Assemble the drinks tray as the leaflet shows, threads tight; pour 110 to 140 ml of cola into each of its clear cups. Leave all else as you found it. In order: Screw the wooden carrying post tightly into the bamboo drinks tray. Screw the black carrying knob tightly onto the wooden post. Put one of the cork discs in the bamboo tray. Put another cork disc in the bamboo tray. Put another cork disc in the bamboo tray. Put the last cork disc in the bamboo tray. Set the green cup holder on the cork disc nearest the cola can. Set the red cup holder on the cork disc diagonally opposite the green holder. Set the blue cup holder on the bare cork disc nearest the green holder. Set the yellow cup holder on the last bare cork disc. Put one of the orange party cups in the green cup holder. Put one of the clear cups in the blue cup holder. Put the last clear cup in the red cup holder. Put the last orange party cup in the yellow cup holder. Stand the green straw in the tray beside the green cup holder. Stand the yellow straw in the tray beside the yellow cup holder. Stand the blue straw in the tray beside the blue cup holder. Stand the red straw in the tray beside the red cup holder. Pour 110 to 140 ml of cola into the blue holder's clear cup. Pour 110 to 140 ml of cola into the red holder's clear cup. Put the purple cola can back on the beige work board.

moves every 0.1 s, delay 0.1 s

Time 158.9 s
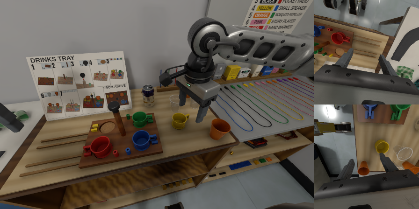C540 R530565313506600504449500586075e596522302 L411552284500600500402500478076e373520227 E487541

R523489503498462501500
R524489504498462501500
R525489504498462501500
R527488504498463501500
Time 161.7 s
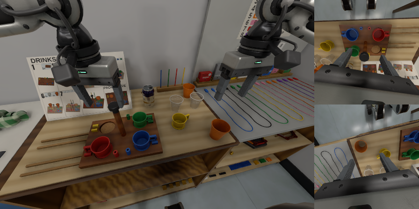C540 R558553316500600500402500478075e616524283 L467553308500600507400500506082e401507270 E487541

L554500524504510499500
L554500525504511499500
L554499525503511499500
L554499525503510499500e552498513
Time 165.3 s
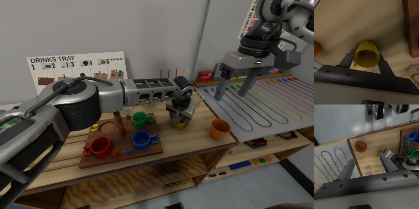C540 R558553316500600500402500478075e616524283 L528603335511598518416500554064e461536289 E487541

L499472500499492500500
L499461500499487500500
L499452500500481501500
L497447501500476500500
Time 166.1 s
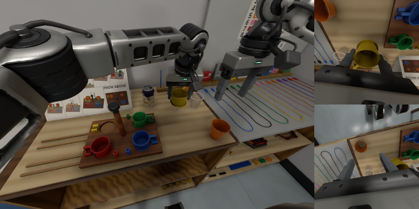C540 R558553316500600500402500478075e616524283 L521567337500598521400500498064e461516288 E487541

L450483515500464500500
L447493515499463500500
L445499511499463500500
L445500506500463501500
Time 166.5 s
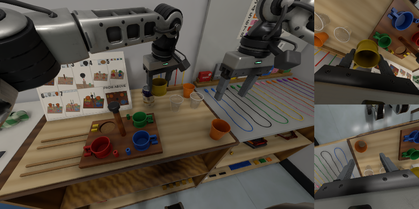C540 R558553316500600500402500478075e616524283 L499560343489598517416500446064e451511288 E487541

L446500500500463501500
L447500494500462500500
L447500487500462500500
L448500482500463500500e460493489
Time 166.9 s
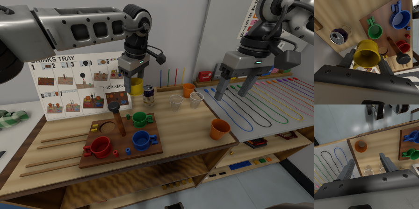C540 R558553316500600500402500478075e616524283 L475560342481598509459500409064e437510287 E487541

L450502477500464500500
L451506474499464500500
L455517475499466500500
L462529478499468500500
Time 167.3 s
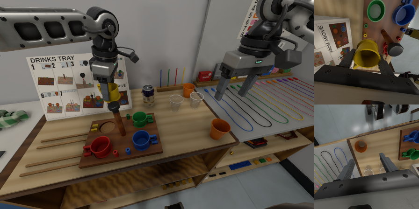C540 R558552316500600500402500478075e616524283 L453562332480598498512500401064e418507281 E487541

L473541483499470500500
L484548490500473500500
L492548495500478501500
L498543498500483501500
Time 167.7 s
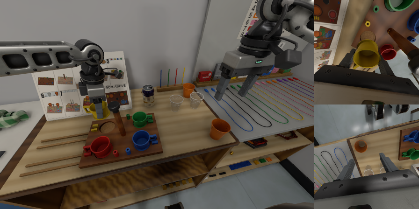C540 R558552316500600500402500478075e616524283 L443581326483598489553500415064e407515277 E487541

L501531499500489500500
L501519500501494500500
L500509500501497500500
hold
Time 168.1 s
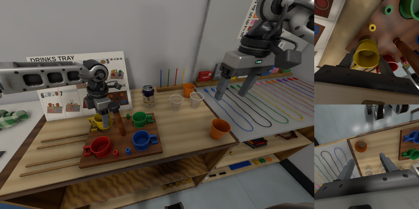C540 R558552316500600500402500478075e616524283 L443593325484598487565500424064e407522279 E487541

hold
hold
hold
L500506500e502498501
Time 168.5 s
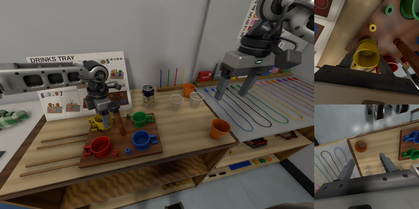C540 R558552316500600500402500478075e616524283 L443593325484598487565500424064e407522279 E487541

L500512500e502503502
L500513500e502505502
L500512500e502505502
L500509500e500507501
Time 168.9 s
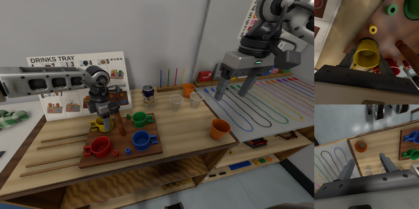C540 R558553316500600500402500478075e616524283 L443598325484598487565500424064e407523279 E487541

L500507500e500506501
L499505500e501502501
L500502500
hold
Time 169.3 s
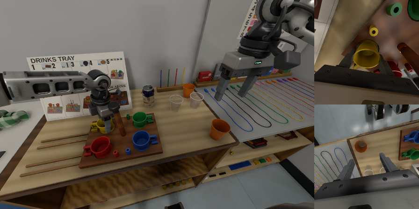C540 R558553316500600500402500478075e616524283 L443600325484598487565500424064e408525280 E487541

hold
L500500500500499500510
hold
hold
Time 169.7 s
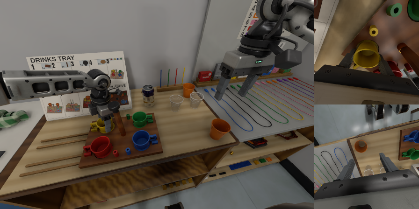C540 R558552316500600500402500478075e616524283 L443600325484598486566500425064e408525280 E487541

hold
hold
hold
hold
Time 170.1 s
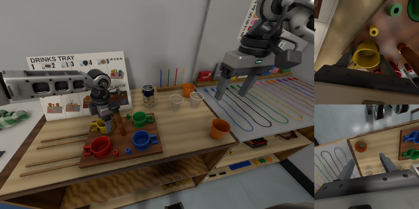C540 R558552316500600500402500478075e616524283 L443600325484598486566500425074e408525280 E487541

hold
R501506500500501500507 L500493500
R503513501500502500500 L500486500500501500500
R506524501500505500500 L500478500500502500500
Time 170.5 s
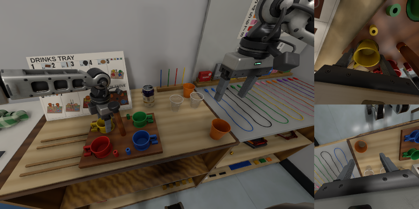C540 R558554316500600500402500479082e616525282 L443598325484598486566500425074e408525279 E487541

R508533502500508500500 L499473499500505500500
R510541502501512501500 L495469495500513499500
R511546502501514500500 L491468489501521498500
R511544502500512500500 L486471482501528497500
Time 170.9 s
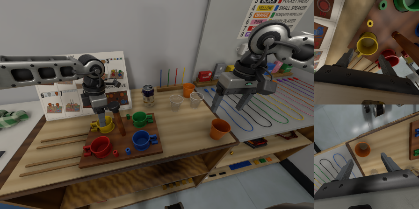C540 R562570317500600500400500494082e619529277 L441586324483598489554500416074e405519277 E487541

R509537502500509500500 L482476478501533497500
R507526501500506500500 L481479477501535497500
R504516500500503500500 L482481477500536497500
R502508500 L483483477499536496500e476495468
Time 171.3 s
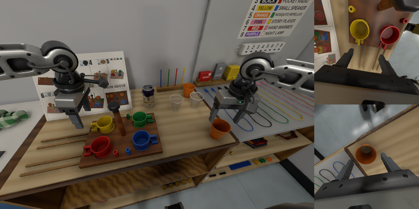C540 R566584318500600499400500506082e622532273 L434576314485599500507501400074e393514265 E487541

L483483478499536496500
L484483478498536497500
L484483478498536497500
L483482477497536497500
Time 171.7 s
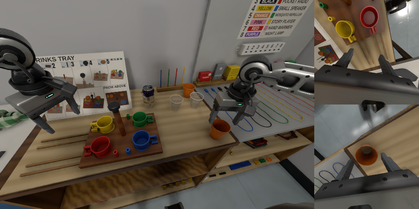C540 R566586318500600500400500507082e622532273 L426568305492600505453500412074e383513251 E487541

L483482475497535497500
L482480474497535498500
L480479473497535498500
L481481475497530499500
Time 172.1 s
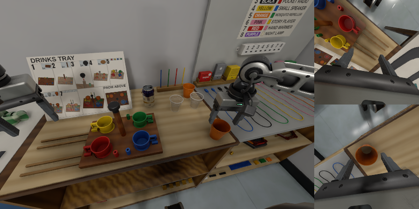C540 R566586318500600500400500507082e622532273 L419560293498600504415501448074e376516237 E487541

L483483478497523500500
L488487483497515500500
L492492489498509500500
L496497495499504500500
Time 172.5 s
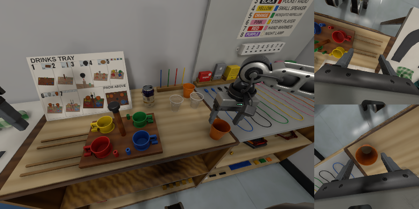C540 R566586318500600500400500507082e622532273 L412553285500600500403500476074e374518227 E487541

L499499499
hold
hold
R500505500
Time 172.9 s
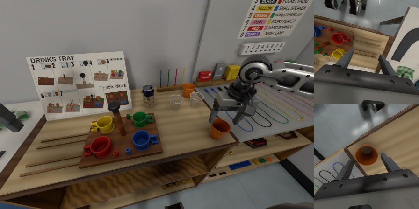C540 R566586318500600500400500507082e622532273 L411552284500600500402500478074e374518226 E487541

R500510500
R500515499
R500518499
R500516499
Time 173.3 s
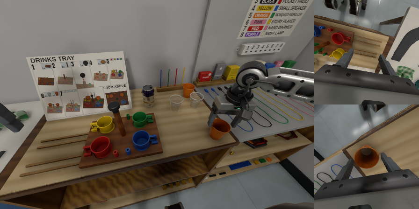C540 R566591318500600499400500506082e622533273 L411552284500600500402500478074e374518226 E487541

R500511500501501500500
hold
R500501500500500500500
hold
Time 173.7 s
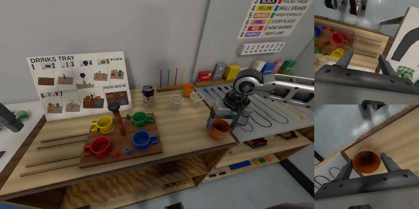C540 R566595317500600500400500507082e622534272 L411552284500600500402500478074e374518226 E487541

R500500500500500500497
R500500500500500500496
hold
R500500500500500500497
